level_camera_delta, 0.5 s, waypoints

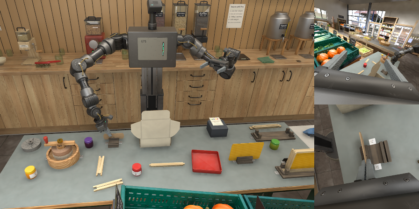R -311 1000 1267, 40 91 4, 10 0 -100, 2. L 324 531 1311, -71 7 -70, -70 4 71, 110. Base. Camera 1910, 1 51 86, 100 -1 0

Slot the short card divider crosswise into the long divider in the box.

R537448504500525500498 L500500500
